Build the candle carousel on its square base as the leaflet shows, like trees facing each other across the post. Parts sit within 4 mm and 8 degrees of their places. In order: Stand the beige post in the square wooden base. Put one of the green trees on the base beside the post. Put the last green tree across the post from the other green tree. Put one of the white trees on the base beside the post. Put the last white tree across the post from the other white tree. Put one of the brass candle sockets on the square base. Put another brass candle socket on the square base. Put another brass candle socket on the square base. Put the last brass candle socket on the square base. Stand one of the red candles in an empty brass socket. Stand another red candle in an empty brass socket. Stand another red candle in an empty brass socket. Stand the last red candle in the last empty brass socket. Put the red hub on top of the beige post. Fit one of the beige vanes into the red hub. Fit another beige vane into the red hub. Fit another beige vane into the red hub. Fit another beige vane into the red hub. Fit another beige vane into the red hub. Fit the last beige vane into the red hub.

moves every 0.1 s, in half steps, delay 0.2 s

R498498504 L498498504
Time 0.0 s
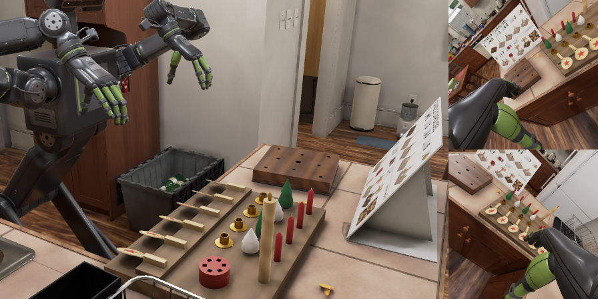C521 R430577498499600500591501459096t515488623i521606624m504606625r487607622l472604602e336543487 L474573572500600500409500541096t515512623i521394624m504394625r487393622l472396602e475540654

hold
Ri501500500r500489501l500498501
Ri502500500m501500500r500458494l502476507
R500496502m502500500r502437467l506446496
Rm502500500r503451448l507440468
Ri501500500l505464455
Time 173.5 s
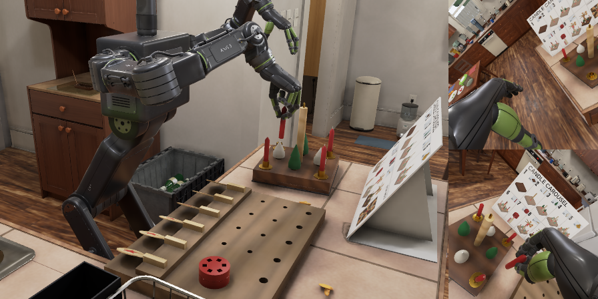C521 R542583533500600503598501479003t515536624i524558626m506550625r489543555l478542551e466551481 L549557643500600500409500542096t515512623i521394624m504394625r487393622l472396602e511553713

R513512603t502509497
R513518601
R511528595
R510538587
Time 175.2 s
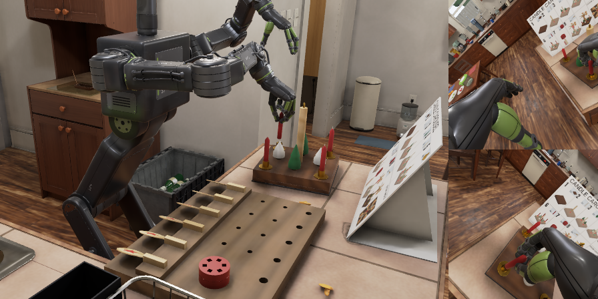C521 R547602579500600504598501479003t515536624i525557626m506551625r489543555l478542551e493555510 L549557643500600500409500542096t515512623i521394624m504394625r487393622l472396602e511553713

hold
hold
R498504500
R500508498
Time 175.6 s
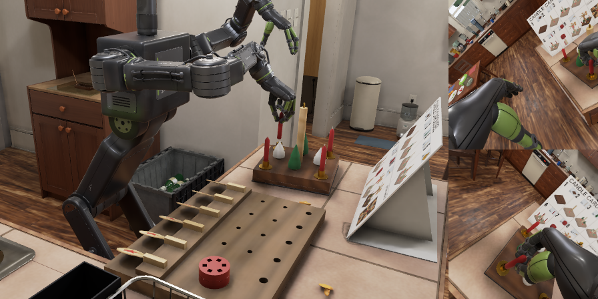C521 R547601578500600504598501479003t515536624i525557626m506551625r489543555l478542551e493555509 L549557643500600500409500542096t515512623i521394624m504394625r487393622l472396602e511553712

R500510498
R498508498
R498508498
R498508496
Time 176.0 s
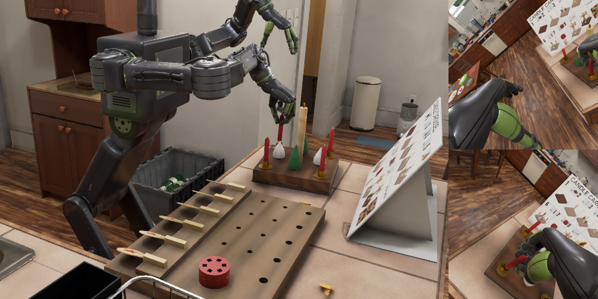C521 R548603578500600504598501479003t515536624i525557626m506551625r489543555l478542551e493556510 L549557643500600500409500542096t515512623i521394624m504394625r487393622l472396602e511553712

R498508496
R498506498
hold
hold
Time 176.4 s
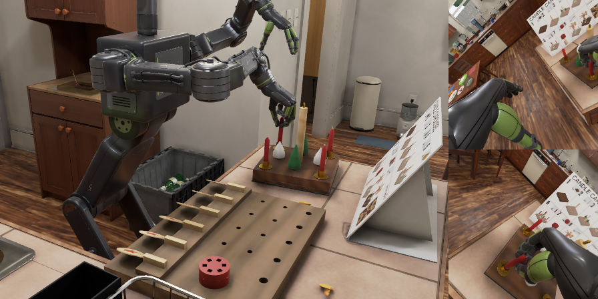C521 R548606578500600504598501479003t515536624i525557626m506551625r489543555l478542551e493557509 L549557643500600500409500542096t515512623i521394624m504394625r487393622l472396602e511553712

hold
R496504500
R496510500
R496514500
R498512498
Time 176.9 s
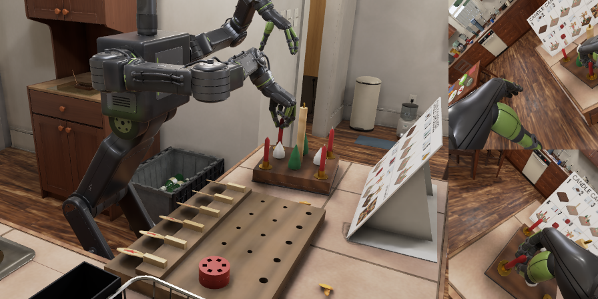C521 R548606578500600504598501479003t515536624i525557626m506551625r489543555l478542551e493558509 L549557643500600500409500542096t515512623i521394624m504394625r487393622l472396602e511553712

R498506498
hold
R496498498
hold
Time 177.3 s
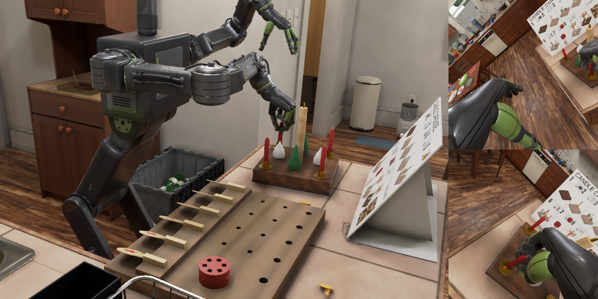C521 R548609578500600504598501479003t515536624i525557626m506551625r489543555l478542551e493560509 L549557643500600500409500542096t515512623i521394624m504394625r487393622l472396602e511553712

Rt503507498i498493497
R498500500t501502499i499497499
Rt500499500i500501500m500501500
Rt500497500i500503500m500504500
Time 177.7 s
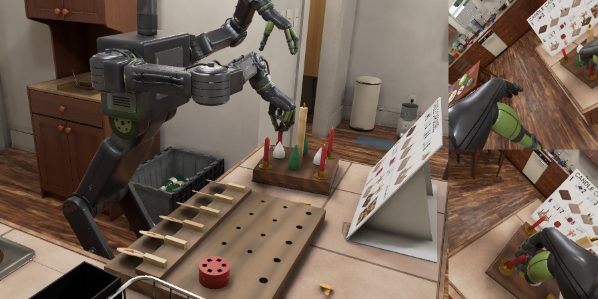C521 R548609578500600504598501479003t515536624i525558625m506551625r489543555l478542551e493560509 L549557643500600500409500542096t515512623i521394624m504394625r487393622l472396602e511553712

Rt500495500i500505500m500506500
Rt500483500i501516499m500523500r500498504l501498504
Rt500474501i499525500m500530501l500499503
Rt500473500i499527500m500531501r500498507l501498505
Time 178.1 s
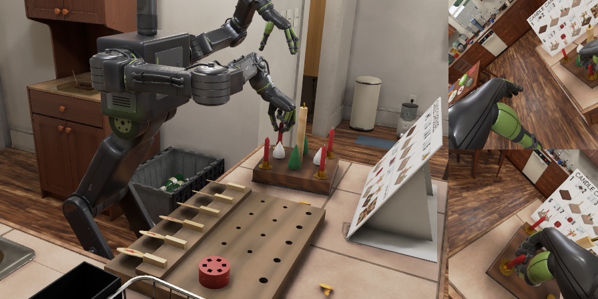C521 R548609578500600504598501479010t515533624i525561626m506554624r489543555l478542551e493560509 L549557643500600500409500542096t515512623i521394624m504394625r487393622l472396602e511553712

Rt500483500m500520500r500499504l500500503
Rr500500504l500500503
Rr500500502l500500502
Rr500500502
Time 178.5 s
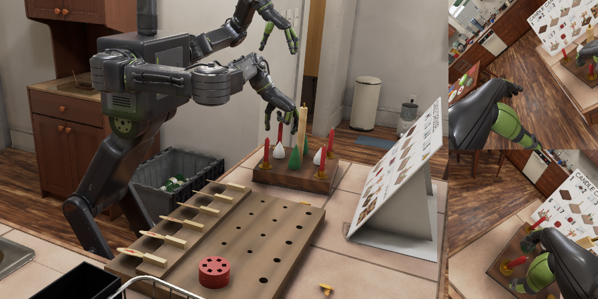C521 R548609578500600504598501479071t515504625i524591626m506589625r490541562l478540556e493560509 L549557643500600500409500542096t515512623i521394624m504394625r487393622l472396602e511553712

R496494498r500500502l501500501
R496478498l501500501
R498462498
R496454494r500499501
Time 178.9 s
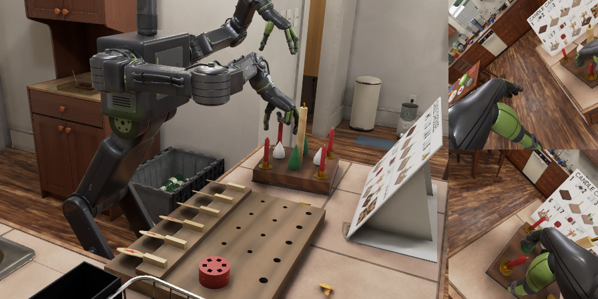C521 R548609578500600504598501479076t515501625i524592625m506592625r490541565l478540558e493560509 L549557643500600500409500542096t515512623i521394624m504394625r487393622l472396602e511553712

R491454489l500499501
R478460471e484476479
R463472453e471478460
R438480440500500500500
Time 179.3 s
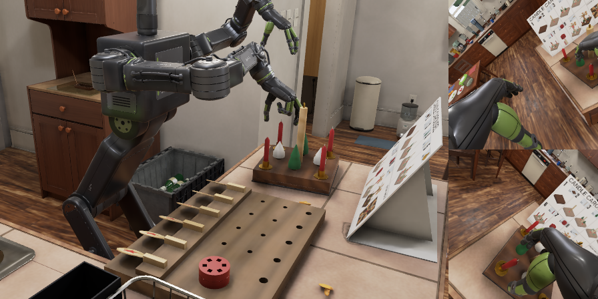C521 R547600577500600504598501479076t515501625i524592625m506592625r490540566l479539559e492555508 L549557643500600500409500542096t515512623i521394624m504394625r487393622l472396602e511553712

R417484436
R411490434
R411494432498500502500
R419496426498500502500e419496436
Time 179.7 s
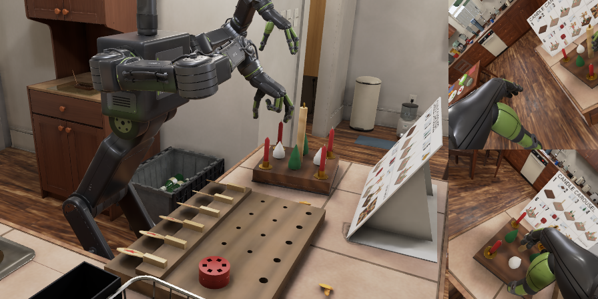C521 R535596565500600504598500479076t515501625i524593625m506592625r490540567l478539560e483553495 L549557643500600500409500542096t515512623i521394624m504394625r487393622l472396602e511553712

R430498417
R447500406
R467502396498500500500
R482502389
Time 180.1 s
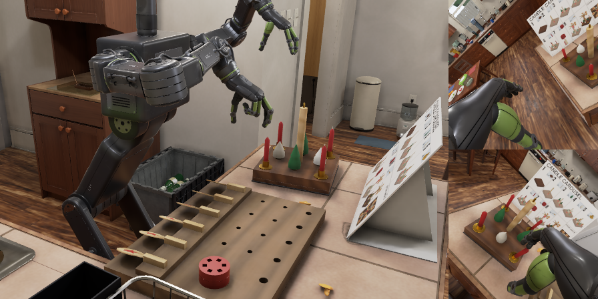C521 R519595548500600503598500479076t515501625i524593625m506592625r490540567l478539560e465553480 L549557643500600500409500542096t515512623i521394624m504394625r487393622l472396602e511554713

R494502388
R502502388
R504502387498500500500e421508488
R502504388e429502493
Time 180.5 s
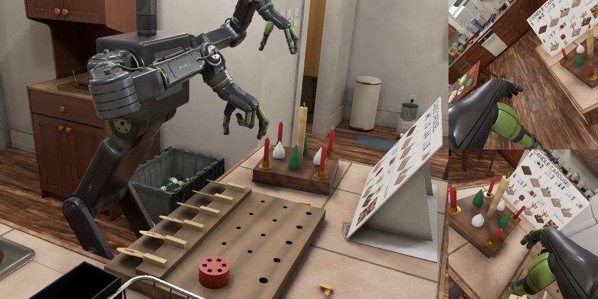C521 R515596525500600503598501479076t515501625i524593625m506592625r490540567l478539560e441558470 L549557642500600500409500542096t515512623i521394624m504394625r487393622l472396602e511554713

R500504390
R494506390
R488506389
R484506389
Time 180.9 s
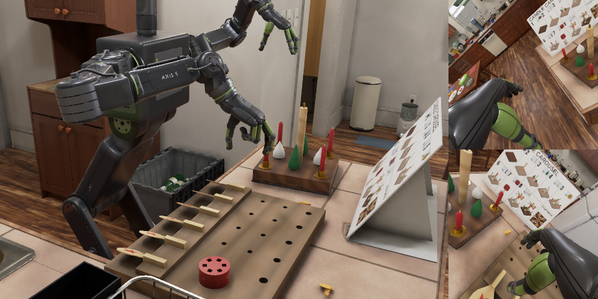C521 R517597500500600502598501479076t515501625i524593625m506592625r490540567l478539560e426559467 L549557643500600500409500542096t515512623i521394624m504394625r487393622l472396602e511554713

R478506391498500500500
R474508394
R470510394
R466510394498502498500
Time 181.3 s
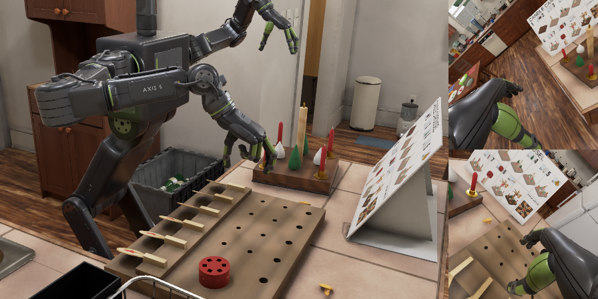C521 R515599476499600502598501479076t515501625i524593625m506592625r490540567l478539560e416561467 L549557642500600500409500542096t515512623i521394624m504394625r487393622l472396602e511554712

R467512396
R465514396498500500500e490500501
R465516398e498498498
R465520400498500500500e504502500
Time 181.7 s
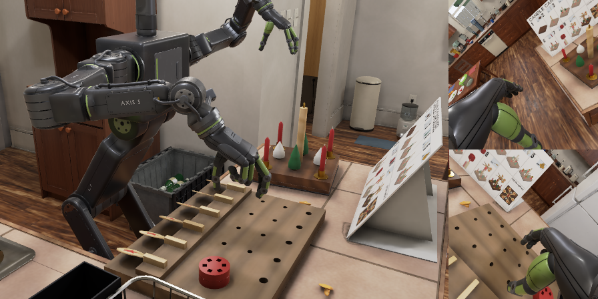C521 R509602452500600502598500479076t515501625i524593625m506592625r490540567l478539560e411562468 L549557642500600500409500542096t515512623i521394624m504394625r487393622l472396602e511554712

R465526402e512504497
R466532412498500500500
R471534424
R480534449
